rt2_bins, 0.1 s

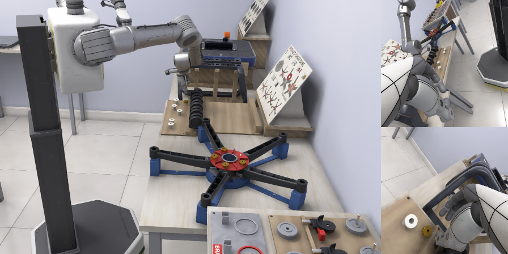R 612 242 862, 24 -6 -97, 24 97 0, 34, tips 14 26 134, 25 76 136, 7 76 135, -11 44 71. L 365 579 1092, 0 0 -100, -17 99 0, 4, tips 17 -36 122, 19 -66 124, 7 -47 80, -11 -43 71. Base. Camera -116 -1516 1620, 36 81 -46, 92 -38 4

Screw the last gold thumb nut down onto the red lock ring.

0 128 128 125 128 128 128 172 128 128 128 128 128 128 128 128 128 128 128 128 128 128 128 128 128 128 246 128 128 128 128 128 128 128 128 128 128 128 128 128 128 128
